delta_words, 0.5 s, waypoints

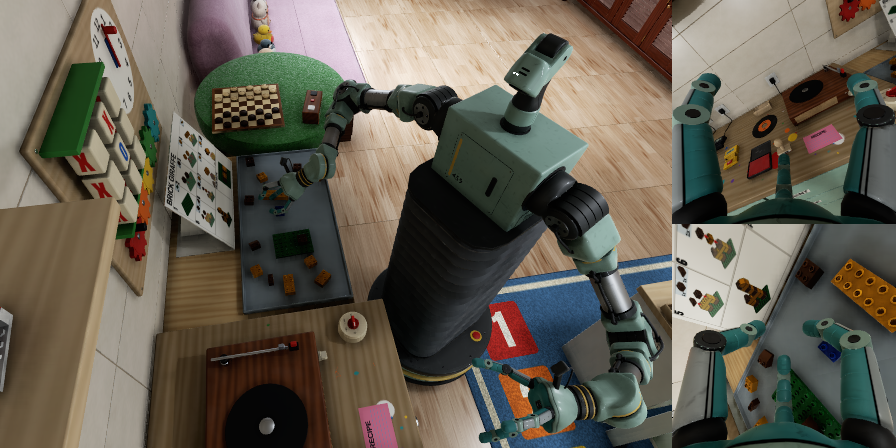R -193 1045 870, -75 65 -8, 65 76 7, 49, tips 0 -32 147, 28 16 147, -28 16 146. L 314 790 168, -100 7 -5, -5 -3 100, 142, tips 0 82 147, 71 -41 147, -71 -41 147. Base. Camera 1138, 3 80 60, 100 -3 0

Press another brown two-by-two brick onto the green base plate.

R left 69 down 22 away 64 cw 5 tipleft 2 close 1t500500500i500500500m500500500 L right 0 tipaway 0 B500500500
